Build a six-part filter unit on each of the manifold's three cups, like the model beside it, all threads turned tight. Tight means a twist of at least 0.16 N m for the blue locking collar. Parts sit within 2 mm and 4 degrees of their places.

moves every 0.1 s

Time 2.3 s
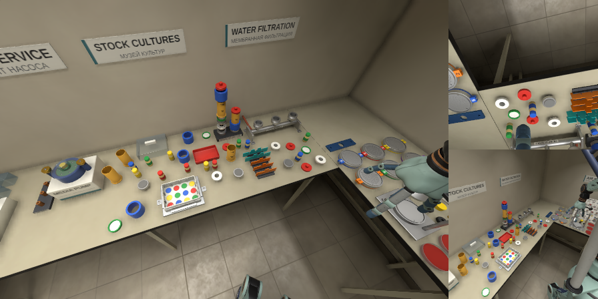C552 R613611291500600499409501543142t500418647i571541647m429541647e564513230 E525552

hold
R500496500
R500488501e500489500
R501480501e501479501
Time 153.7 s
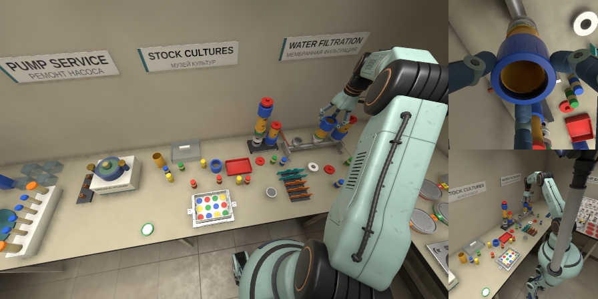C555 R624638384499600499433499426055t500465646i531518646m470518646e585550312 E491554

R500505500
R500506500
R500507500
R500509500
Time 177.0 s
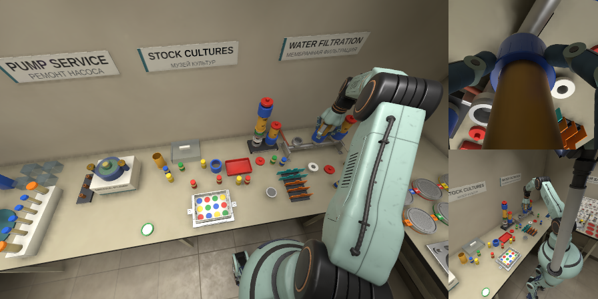C555 R624659384500600500518500402054t500464646i533510646m476524646e587558316 E491554

Rt500498500i502500500m498501500
Rt500496500i503502500m496501500
R500499499t500495500i504506500m492500500
Rt500495500i502509500m490498500
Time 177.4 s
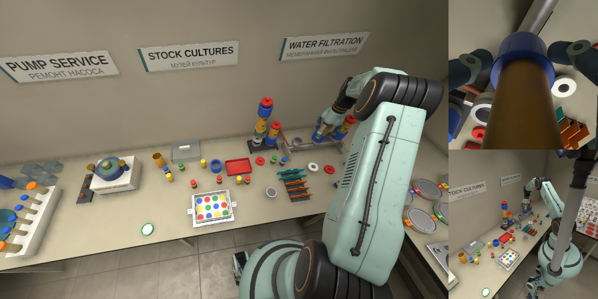C555 R624659384500600500515500401061t500461646i537511646m472526646e587558316 E491554

R500496500t500498500i500508501m492497501
R500490501i499506500m496496501
R500481500500496500500i499503500
R500471500500490500500i499502500m499498500
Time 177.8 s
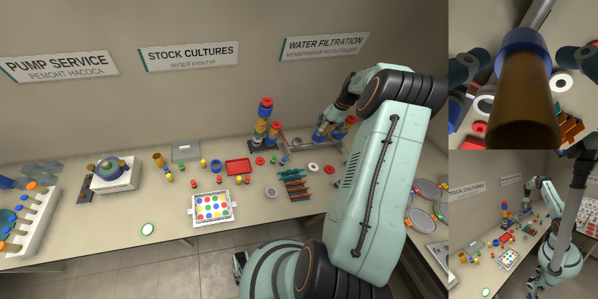C555 R624653384500600500519500402067t500458646i537520646m465522647e587556315 E491554

R500463500500483500500t500505500i495499500m504496500
R500457500500476500500
R500457495500471500500t500501500i499500500m501499500
R500463487500469500500t500505499i494496499m506496499
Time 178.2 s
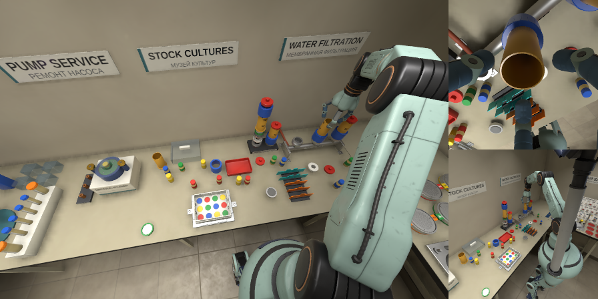C555 R624635383500600500554500416060t500462647i533519646m467519647e585548311 E491554

R500477477500467500500t500501500i499500500m501499500
R500495468500465500500t500507499i492495498m508495498
R499509464500464500500t500499500i501501500m499501500
R500516463499463500500
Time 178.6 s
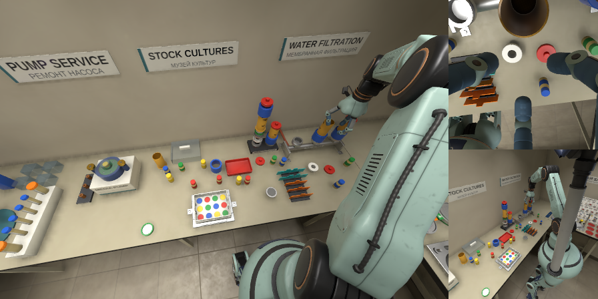C555 R624634369500600501589500455051t500466646i529517646m472516646e582537302 E491554

R503520466499464500500t500497501i503502501
R506523469500464500500
R509526472500463500500
R513528478500463500500
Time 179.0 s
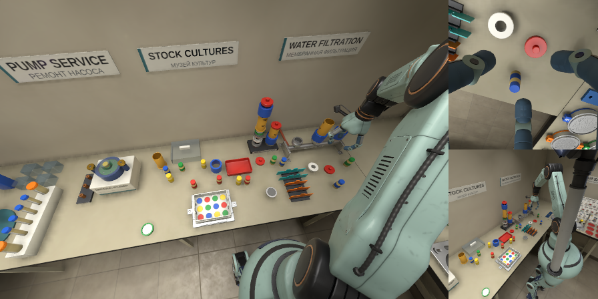C555 R627645356500600500600500508057t500463647i531518646m469518646e584534298 E491554

R517532484500464499500
R520535489500465499500
R520538493500465499500
R517541495500466500500
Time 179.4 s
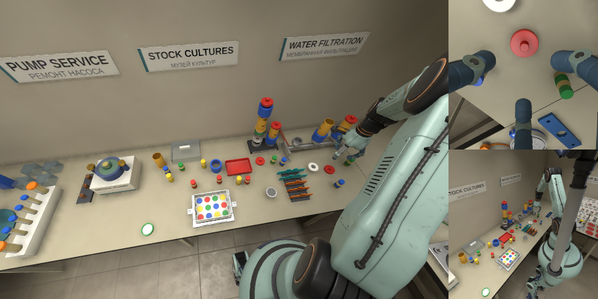C555 R635660352500600500582500557057t500463647i531518646m469518646e591540301 E491554

R513541496500470500500
R509541497500475499500
R506538498500481499500
R503532499500488499500
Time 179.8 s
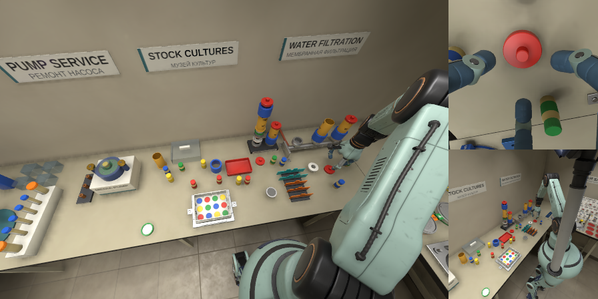C555 R638676350500600500560501580057t500463647i531518646m469518646e598551306 E491554

R501525499500493500500
R500515500
R500507500
hold
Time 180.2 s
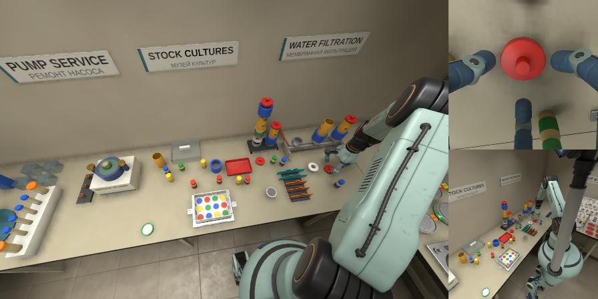C555 R639683350499600500555501584057t500463647i531518646m469518646e600556308 E491554

hold
R500500500
hold
R500504500
R499511500
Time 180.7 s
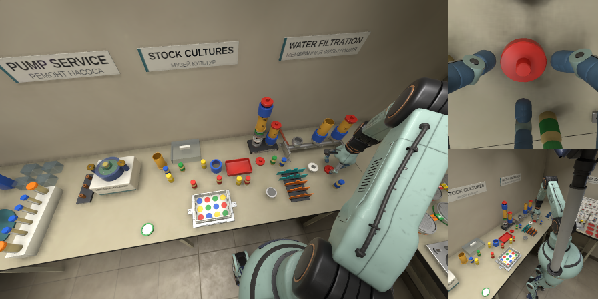C555 R639684350500600500555501583057t500463647i531518646m469518646e600557308 E491554

R499515500
R499515500
R500511500t500505500i491495500m508495500
R500507500
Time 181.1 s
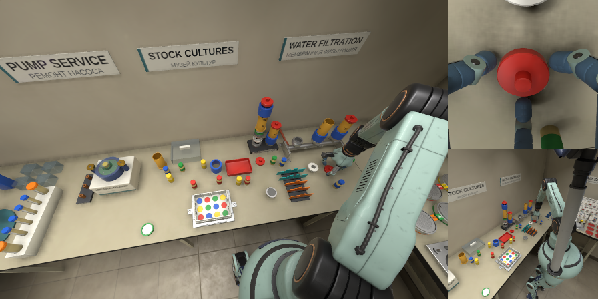C555 R638690350499600500555501583055t500464647i530518646m470518646e601561310 E491554

R500504500t500506500i496498500m504498500
Rt500501500
R500502500t500505498i495497498m505498498
Rt500508497i490494496m509494496
Rt500509497i488492496m512493496
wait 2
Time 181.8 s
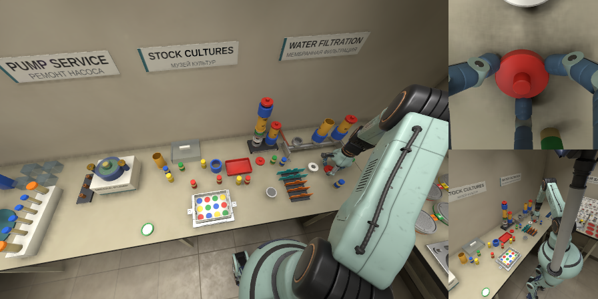C555 R638691350500600500555501583045t500468646i526515646m474515646e601561310 E491554

R500493500m510494497
R500484500i489493496
R499473501500498499500
R498463503500495500500
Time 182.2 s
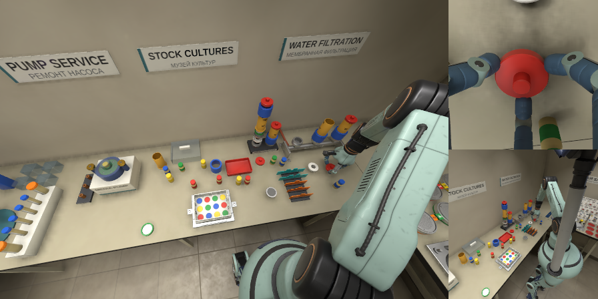C555 R638684350500600500554500584045t500468646i526515646m474515646e600557308 E491554

R498454506500489500500
R497450509500483500500
R495449512500479500500
R493451515500476500500
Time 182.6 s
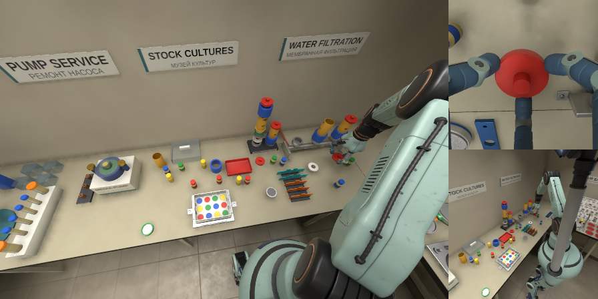C555 R637666353500600500538500593045t500468646i526515646m474515646e594545303 E491554

R492452519500473500500
R492453520500472500500
R491454522500472500500
R490456524499472500500
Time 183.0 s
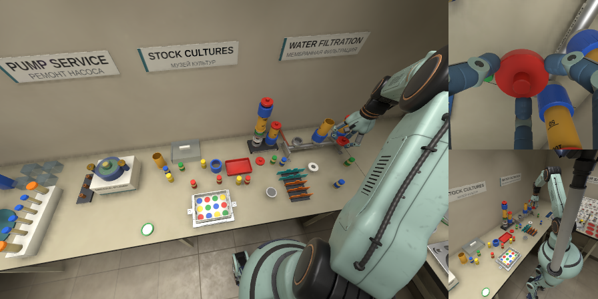C555 R633642363500600501493499600045t500468646i526515646m474515646e588539301 E491554

R490457526499472500500
R489458528500474500500
R488462530500479500500
R487472530500483500500
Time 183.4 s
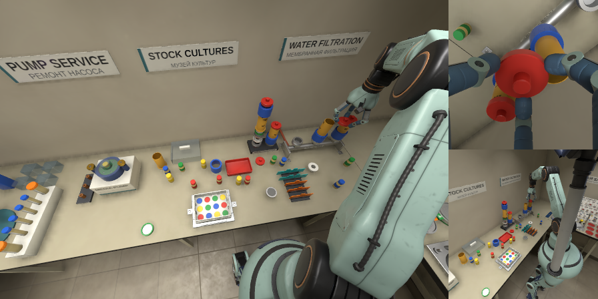C555 R628624375501600500456500590045t500468646i526515646m474515646e584539304 E491554

R489491527500488501500
R491506522500492501500
R495512513
R498510505
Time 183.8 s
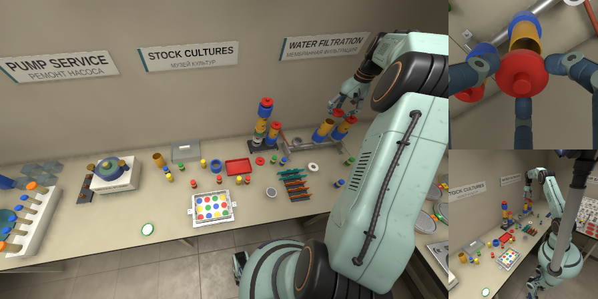C555 R625624384500600499445501583045t500468646i526515646m474515646e584546309 E491554

R500505501
R500502500501500500500
hold
hold
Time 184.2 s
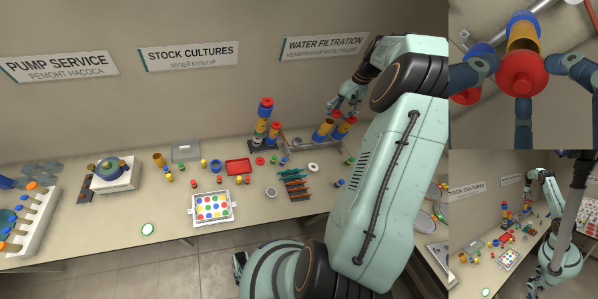C555 R625625384500600500445500583045t500468646i526515646m474515646e584546309 E491554

R500506500
R500512500
R499517501
R499520501
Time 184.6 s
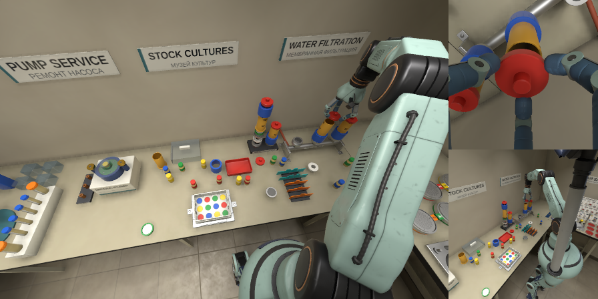C555 R624630384500600500445500583045t500468646i526515646m474515646e584547310 E491554

R500518500
R500513500
R500510500
R500508500i488494496m510493496
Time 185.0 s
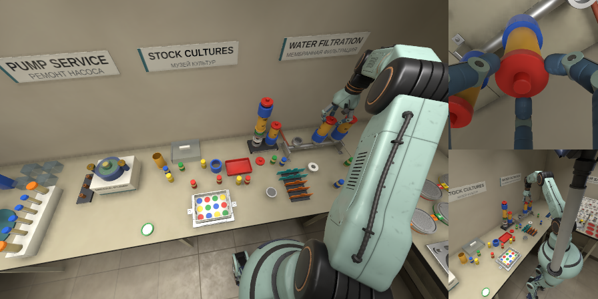C555 R624636384500600500445500583045t500468646i526515646m474515646e585549311 E491554

R500507500
R500506500
R500504500
R500502500
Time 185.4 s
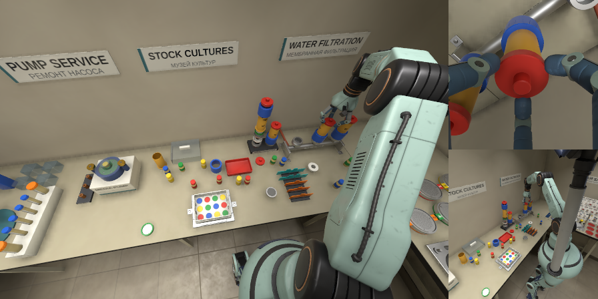C555 R624638385500600500445500583045t500468646i525516646m474515646e585550312 E491554

R500502500
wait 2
R500501500t500504499i495496498m505497498
R500500500t500499500i499500500m501500500
Rt500498500i502501500m498501500
Rt500496500i504502500m497502500
Rt500496500m497502500
R501499500
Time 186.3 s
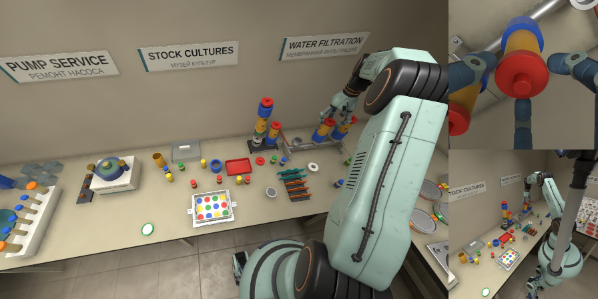C555 R624639384500600500445500583053t500464646i529517646m471516646e585550312 E491554

R500493500t500499500i503502500m497502500
R500486500i503501500
R501476498
R504470492500501500500
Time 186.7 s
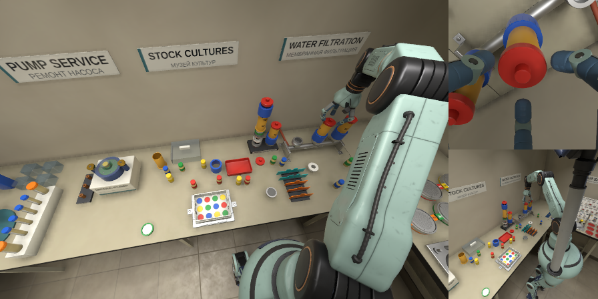C555 R625633384500600500445500583058t500463646i532519646m468518646e585547310 E491554

R510479478500503500500
R515496463500505500500
R512515458500508500500
R504529461499510500500
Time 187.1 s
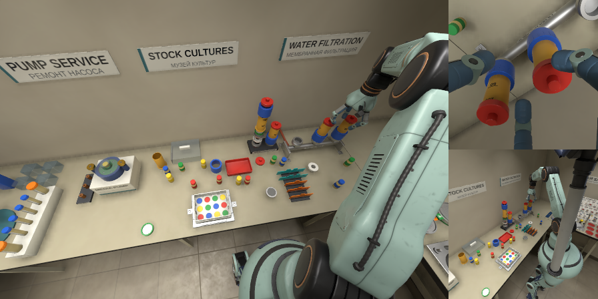C555 R629630371500600501451499587058t500463646i532519646m468518646e585538302 E491554

R494538468499511500500
R487542474499512500500
R482543479500513500500
R481544483500513500500
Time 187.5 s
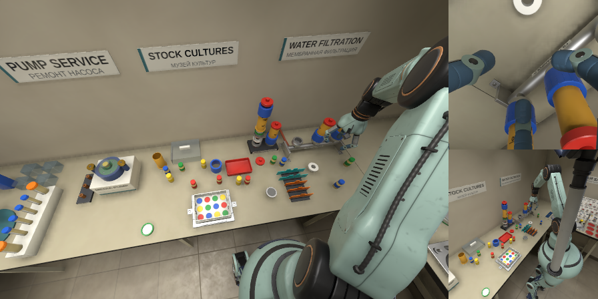C555 R624648359500600500468500595058t500463646i532519646m468518646e584536300 E491554

R483546485500512500500
R486548488500511500500
R489547491500510500500
R493544494500508500500
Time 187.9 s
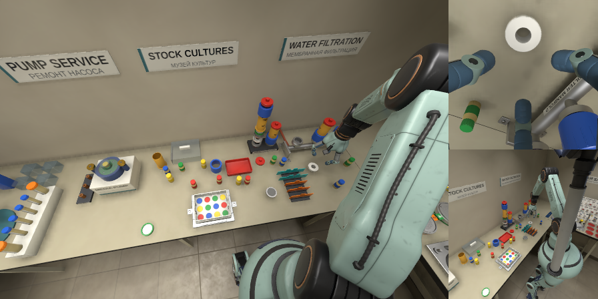C555 R618668354500600500484500599058t500463646i532519646m468518646e585542305 E491554

R496537496500505500500
R498529498500503500500
R499520499
R500511500
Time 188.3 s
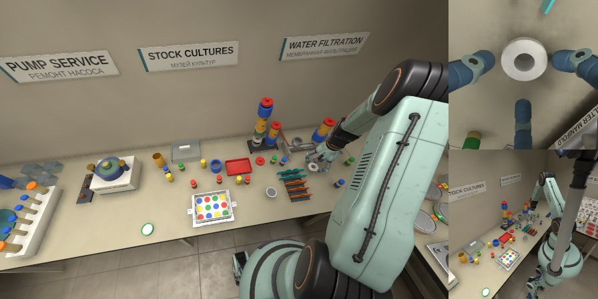C555 R617681352500600500490500599058t500463646i532519646m468518646e588549310 E491554

R500505500
hold
hold
R499504500
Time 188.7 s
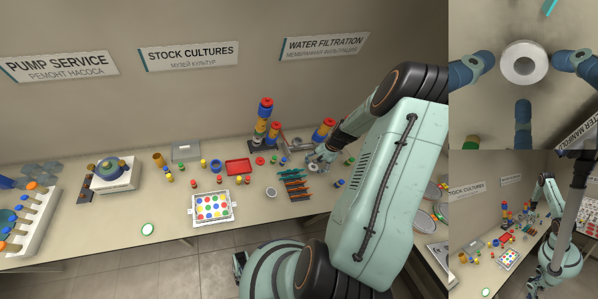C555 R617683352500600500490500599058t500463646i532519646m468518646e588550311 E491554

R498509500
R498510500
R499508500t500506500i495497500m505497500
R500506500t500501500i498499500m501499500
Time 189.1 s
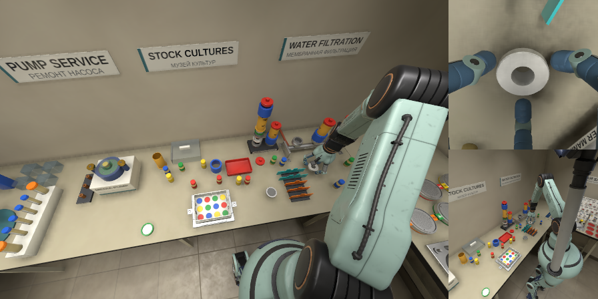C555 R616687352500600500490500599054t500466646i530518647m470517646e589552312 E491554

R500504500t500504499i494496499m506497499
Rt500505500i496498500m504498500
Rt500504500i496498500
Rt500499500i499500500m500500501
Rt500502499i495496498m505497498
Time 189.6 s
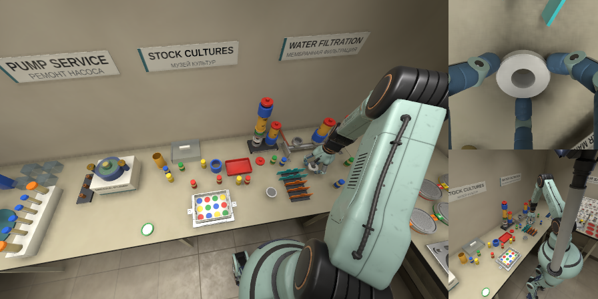C555 R616687353500600500490500599049t500467647i528517647m472516647e589553313 E491554

Rt500506498i491494497m509494497
Rt500509498i489493496m511494496
R500499500i490494497
R500492500m509495497
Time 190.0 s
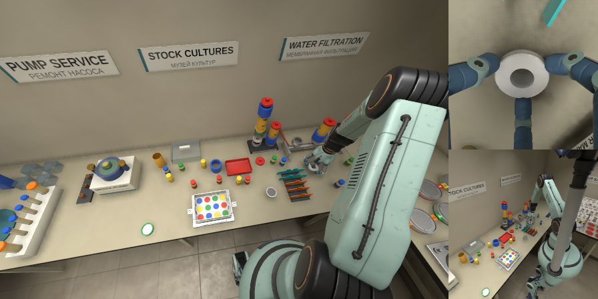C555 R616687352500600500490500599046t500468646i526515646m474515646e589553312 E491554

R500484500
R496474502500499500500
R491466503500496500500
R484458506500491500500
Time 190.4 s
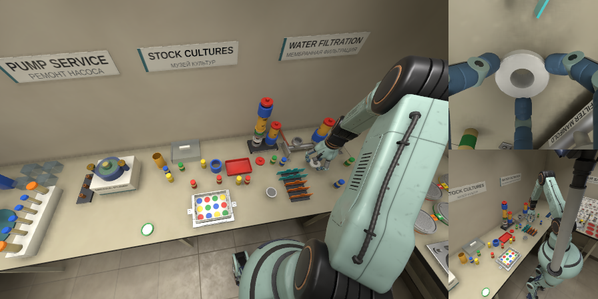C555 R614677353500600501487499599046t500468646i526515646m474515646e585546309 E491554

R477456507499486500500
R473457510499482500500
R472458513500479500500
R473462520500478500500
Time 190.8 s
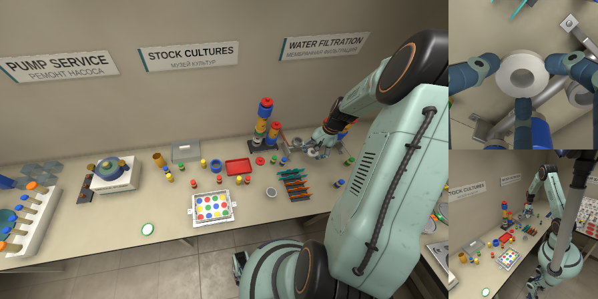C555 R604658357501600500462500593046t500468646i526515646m474515646e575534302 E491554

R477466528499478500500
R486477537499481501500
R494489541500485501500
R499501536500489500500
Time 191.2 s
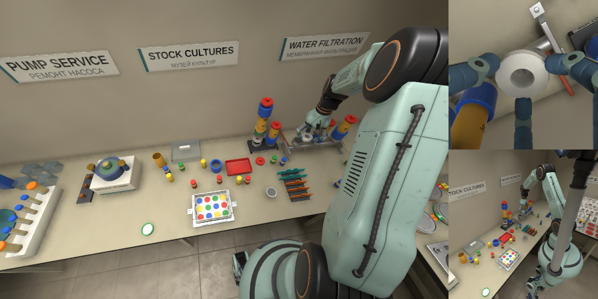C555 R597648372500600499438501578046t500468646i526515646m474515646e571536306 E491554

R500507528501493500500
R500510515501497500500
R500509506
hold
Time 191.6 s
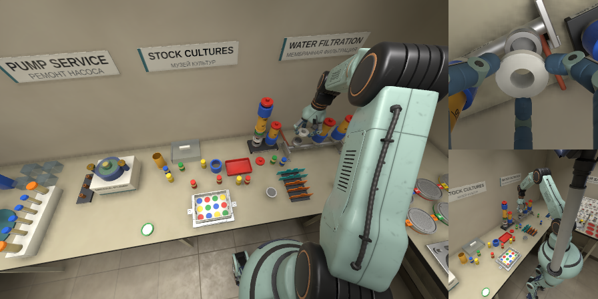C555 R597651380500600500433501574046t500468646i526515646m474515646e572542311 E491554

hold
R501500500
hold
R500501500
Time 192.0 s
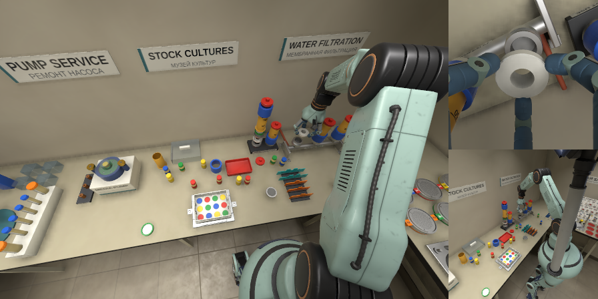C555 R597651380500600500433500574046t500468646i526515646m474515646e572542311 E491554

R500506500
R500513501
R500519501
R500522501
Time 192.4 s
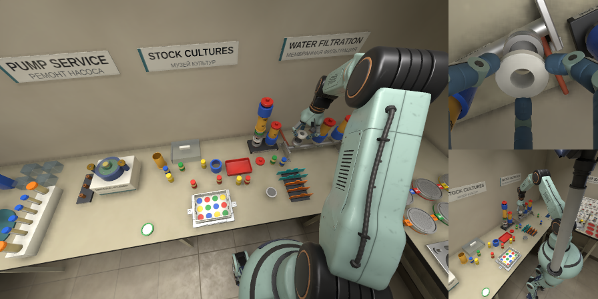C555 R597656380500600500433500574046t500468646i526515646m474515646e573545313 E491554

R500520500
R499515500
R499510500
R500508500
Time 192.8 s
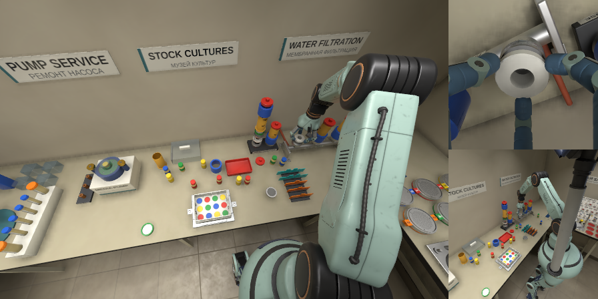C555 R597663380500600500433500574046t500468646i526515646m474515646e573548315 E491554

R500507500
R500506500
R500504500
R500503500t500508497i491493497m508494497
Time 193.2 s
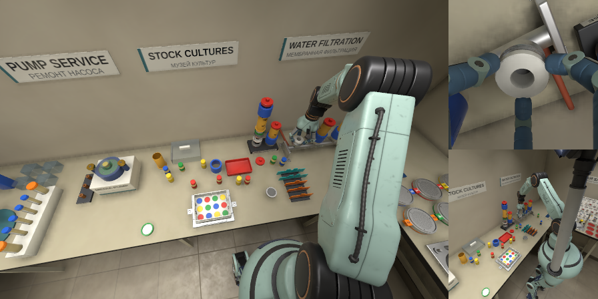C555 R597666380500600500433500574046t500468646i526515646m474515646e574550316 E491554

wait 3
Rt500504499i496497499m504497499
Rt500500501i500500501m501500500
Rt500498500i502501500m498501500
Rt500496500i503502500m497502500
hold
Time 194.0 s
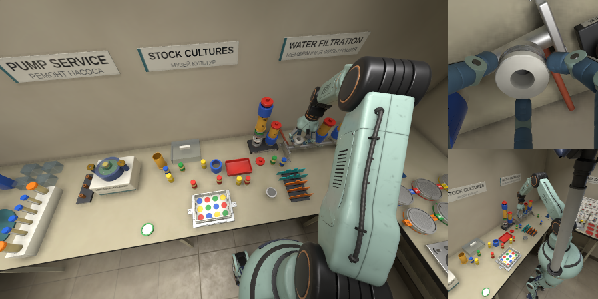C555 R597666380500600500433500574052t500465646i529517647m471517646e574550316 E491554

Rt500498500m498501500
Ri502501500m498501500
Ri502501500
Ri502501500
Rm499501500
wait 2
R500496500t500499500
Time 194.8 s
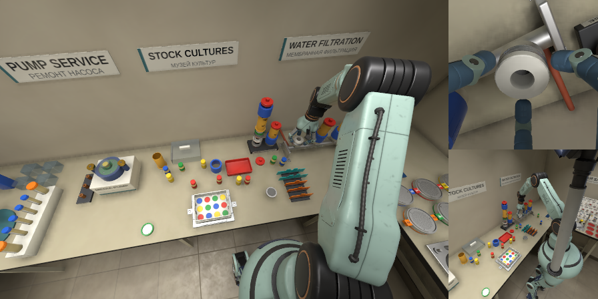C555 R597666380500600500433500574057t500464646i532518647m468518646e574550316 E491554

R500489500
R500481496
R499475490
R497478477500501500500
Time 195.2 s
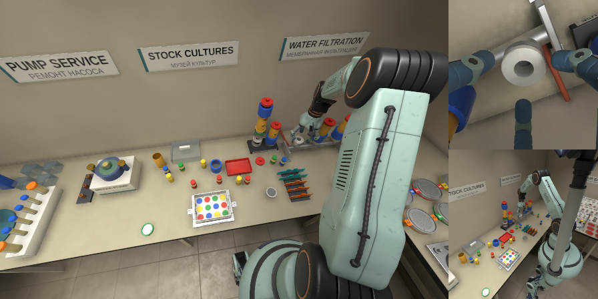C555 R597658377501600500433500574058t500463646i532518647m468518646e573545313 E491554

R495490461500502500500
R495501454500503500500
R495506454499503500500
R495510462
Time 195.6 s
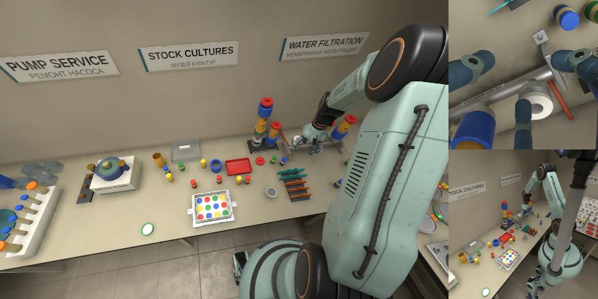C555 R595658360501600501436500577058t500463646i532518647m468518646e571534304 E491554

R496514473499501500500
R498515484
R500512493
R500508498
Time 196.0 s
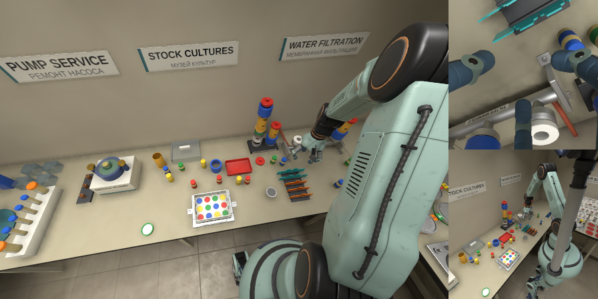C555 R593664352500600500436500577058t500463646i532518647m468518646e571533303 E491554

hold
hold
hold
B500501500
B500506500
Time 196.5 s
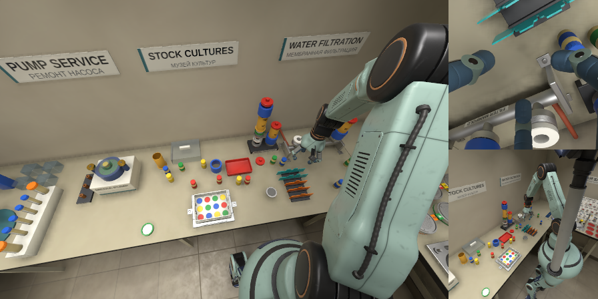C555 R593664352500600500436500577058t500463646i532518647m468518646e571534303 E491554

B500513500
B499521501
B499527501
B499531501
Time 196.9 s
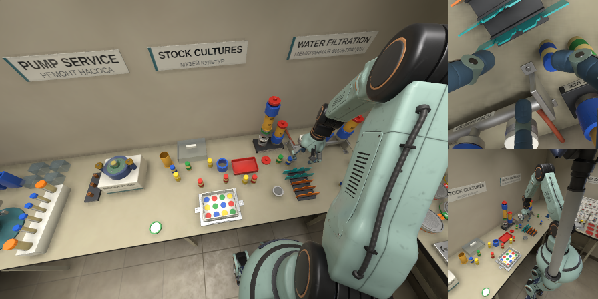C555 R593664352500600500436500577058t500463646i532518647m468518646e573534304 E491554

B499532501
B499533501
B499532501
B499530501
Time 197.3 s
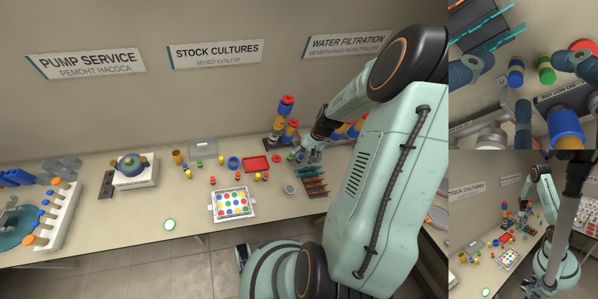C555 R593664352501600500436501577058t500463646i532518647m468518646e573534303 E491554

B500527501
B500522501
B500515500
B500507500
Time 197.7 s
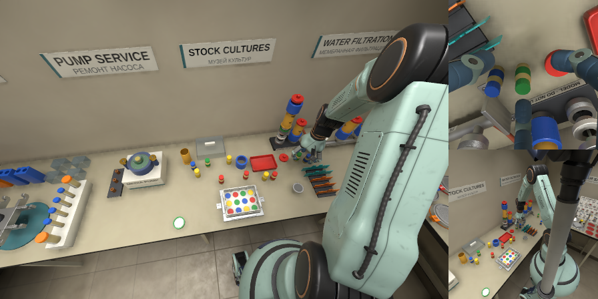C555 R594664352501600500436501577058t500463646i532518647m468518646e573534303 E491554

hold
hold
hold
hold
